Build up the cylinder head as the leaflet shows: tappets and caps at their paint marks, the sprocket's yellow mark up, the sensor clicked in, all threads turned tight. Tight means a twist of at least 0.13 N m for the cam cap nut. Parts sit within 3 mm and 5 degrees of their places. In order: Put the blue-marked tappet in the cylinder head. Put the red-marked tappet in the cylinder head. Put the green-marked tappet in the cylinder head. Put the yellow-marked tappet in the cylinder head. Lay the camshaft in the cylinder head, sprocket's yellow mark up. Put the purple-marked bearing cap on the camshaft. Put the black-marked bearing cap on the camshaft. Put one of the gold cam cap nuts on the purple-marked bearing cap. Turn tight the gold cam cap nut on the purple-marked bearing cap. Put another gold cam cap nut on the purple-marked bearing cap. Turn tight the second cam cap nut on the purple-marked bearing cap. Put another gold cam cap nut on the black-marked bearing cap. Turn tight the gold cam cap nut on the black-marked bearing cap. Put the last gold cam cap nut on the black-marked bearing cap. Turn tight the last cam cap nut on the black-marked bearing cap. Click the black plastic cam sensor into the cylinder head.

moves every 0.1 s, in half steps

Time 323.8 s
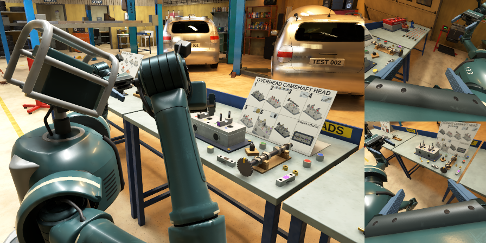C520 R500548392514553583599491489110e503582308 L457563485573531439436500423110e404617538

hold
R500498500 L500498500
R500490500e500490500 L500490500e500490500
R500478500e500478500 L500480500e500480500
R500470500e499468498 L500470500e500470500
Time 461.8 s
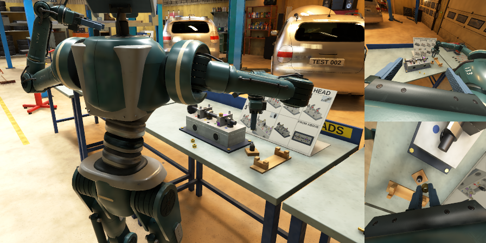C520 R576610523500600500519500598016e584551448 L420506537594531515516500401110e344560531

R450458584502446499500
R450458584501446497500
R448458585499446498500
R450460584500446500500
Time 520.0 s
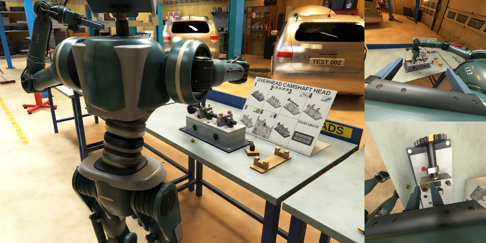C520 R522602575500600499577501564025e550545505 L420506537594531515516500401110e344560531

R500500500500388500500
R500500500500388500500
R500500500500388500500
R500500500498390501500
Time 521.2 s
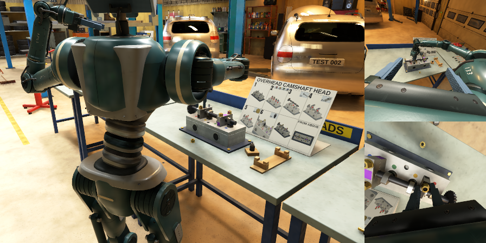C520 R522602575500600499403500525025e550543505 L420506537594531515516500401110e344560531

hold
R500500500500502500484
hold
hold
hold
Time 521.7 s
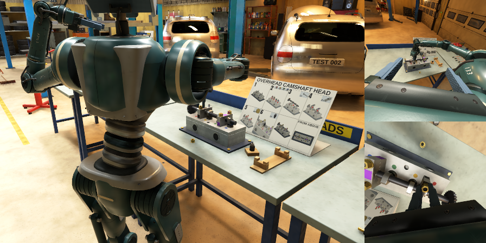C520 R522602575500600499403500526016e550543505 L420506537594531515516500401110e344560531

R500500500500506500500
R500500500500536500500
R500500500500570500500
R500500500500594500500
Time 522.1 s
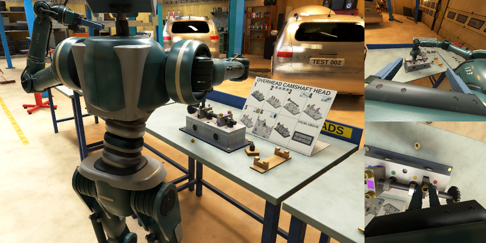C520 R522602575500600499414500551016e550543505 L420506537594531515516500401110e344560531

R500500500500604500500
R500500500500610500500
R500500500500612500500
R500500500499612498500
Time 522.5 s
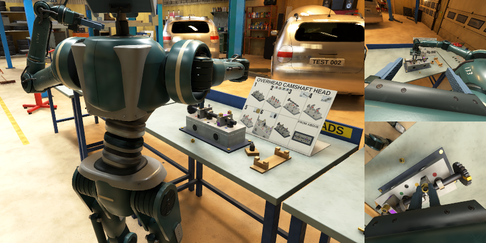C520 R522602575499600500467500594016e550544505 L420506537594531515516500401110e344560531

R500500500499612498500
R500500500500612500500
R500500500500612500500
R500500500500610500500
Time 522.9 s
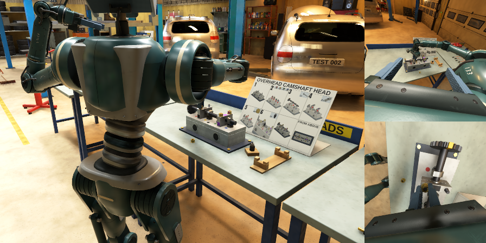C520 R522602575499600499557501582016e550545505 L420506537594531515516500401110e344560531

R500500500500612500500e499514498
R500500500499612498500
R500500500499612498500
R499500498500612500500
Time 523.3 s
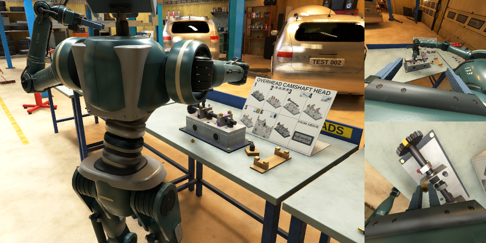C520 R522603575500600499599501514016e550547505 L420506537594531515516500401110e344560531

R499500498500612500500
R499500498500612500500
R497500499500610500500
R498500501499610498500
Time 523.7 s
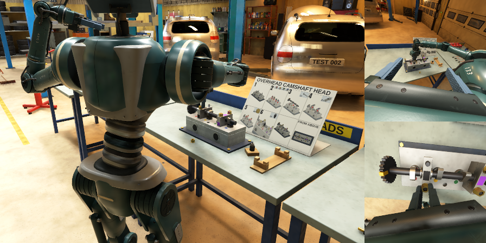C520 R522603575499600500577500436016e550548504 L420506537594531515516500401110e344560531

R498500501499612498500
R498500501500612500500
R498500501500612500500
R498500501500612500500
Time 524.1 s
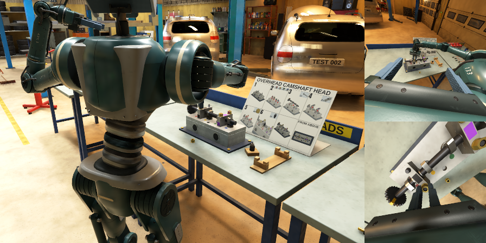C520 R522603575500600499504499400016e549549505 L420506537594531515516500401110e344560531

R498498501500610500500
R498498501500600500500
R498498501500586500510
R498498501500552500509
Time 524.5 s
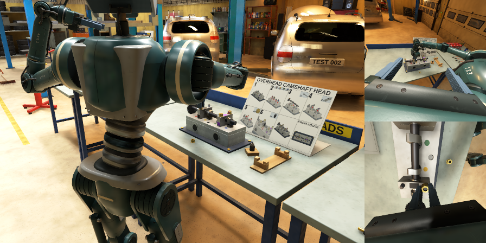C520 R522603575499600499435499424020e549551504 L420506537594531515516500401110e344560531

hold
R500502500500502500500
R500502500500494500500
R500500500500464500500
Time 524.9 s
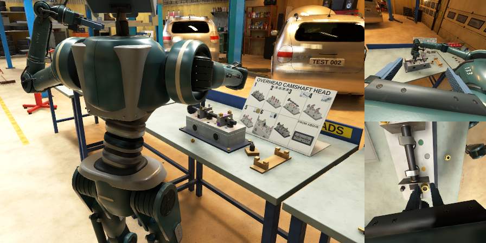C520 R522603575499600499430499428025e549551505 L420506537594531515516500401110e344560531

R500500500500430500500
R502500499500406500500
R502500499500394500500
R500500500500390500500
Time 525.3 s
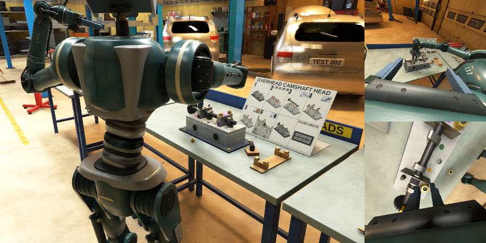C520 R522603574500600499477499403025e549549505 L420506537594531515516500401110e344560531

R500500500500388500500
R500500500501388502500
R500500500501388502500
R500500500500390500500
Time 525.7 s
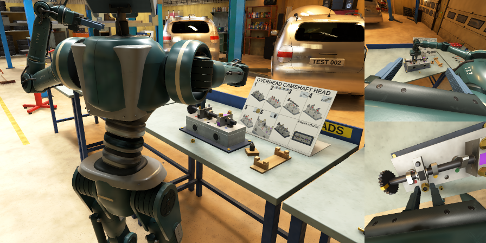C520 R522603574499600499565500424025e550548505 L420506537594531515516500401110e344560531

R500500500500388500500
R500500500500388500500
R500500500500388500500
R500500500500388500500
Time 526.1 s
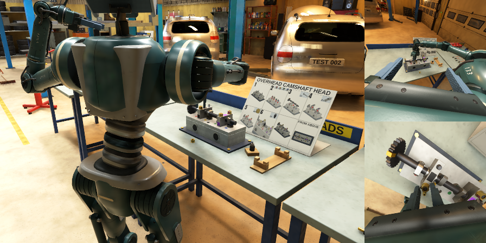C520 R522603575500600499599500487025e550546505 L420506537594531515516500401110e344560531

R500500500500390500500
R500500500499390503500
R500500500499388503500
R500500500500388500500
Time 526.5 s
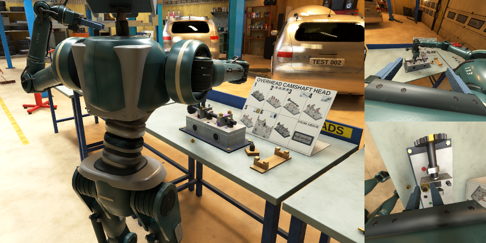C520 R522603575499600499577501564025e550545505 L420506537594531515516500401110e344560531

R500500500500388500500
R500500500501388502500
R500500500501388502500
R500500500500390500500
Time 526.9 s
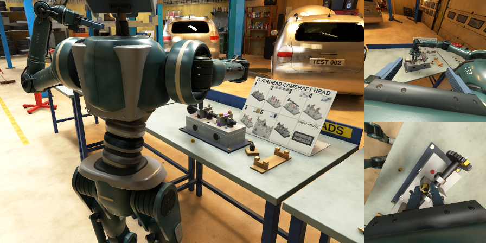C520 R522603575499600499493501600025e550544505 L420506537594531515516500401110e344560531

R500500500500390500500
R500500500500388500500
R500500500500390500500
R500500500501400502500
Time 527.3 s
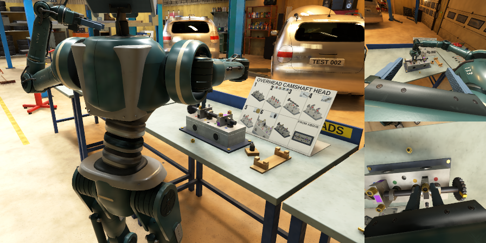C520 R522603575500600499422500562025e550544505 L420506537594531515516500401110e344560531

R500500500499414503500
R500500500500448500500
hold
R500500500500498500500
